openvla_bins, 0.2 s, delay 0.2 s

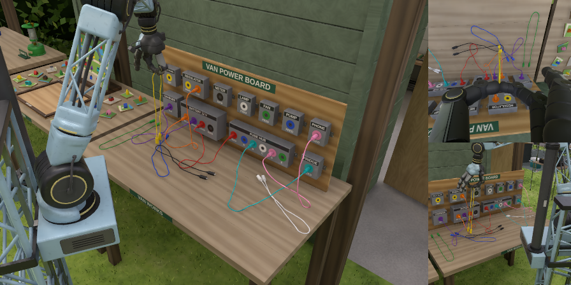R -239 -289 1506, 4 75 66, -67 -47 57, 0, tips 0 -10 158, 30 95 176, 0 8 161, -30 94 177. Base. Camera 985, 1 -84 -54

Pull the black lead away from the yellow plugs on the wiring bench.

128 128 128 128 128 128 0 128 128 128 128 128 128 128 128 128 128 128 128 128 128 128
